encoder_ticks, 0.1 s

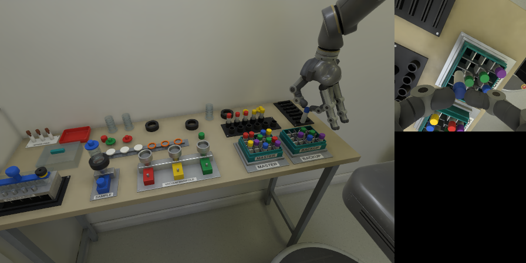R joints -72 20 -70 126 10 58 125, 456 68 136, 0 1 -100, -90 -43 -1, 10, tips 0 -18 158, 30 109 169, 0 15 161, -30 111 168. Torso joints 722. Base. Camera -103 547 554, 77 -12 -62, -18 -98 -4
1233,2272,1256,3486,2165,2704,3469,10,0,-18,158,30,109,169,0,15,161,-30,111,168,722,0,0,2048

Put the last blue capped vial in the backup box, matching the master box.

1227,2275,1241,3497,2160,2696,3484,0,0,-16,156,30,111,168,0,10,158,-30,112,168,722,0,0,2048
